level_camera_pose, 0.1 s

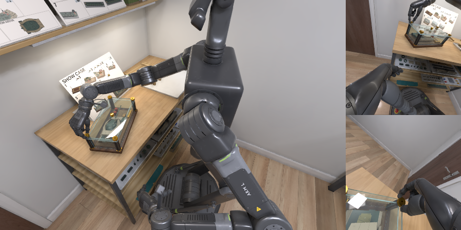R -430 676 546, -4 100 -3, -45 -4 -89, 4, tips 4 33 125, 27 59 126, 6 45 69, -10 42 62, -21 41 56. L -67 750 305, 31 66 69, 95 -21 -23, 96, tips 15 12 123, 21 -106 124, 4 -106 125, -13 -107 122, -28 -104 102. Base. Camera 804, 0 70 71, 100 -1 0
R393669387496600497455496411004t500500500i500500500m500500500r500500500l500500500 L483688326531566569595479477096t500500500i500500500m500500500r500500500l500500500 B500500500

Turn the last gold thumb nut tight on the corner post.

R393669386496600497455496411000t513513496i495490495l500500499
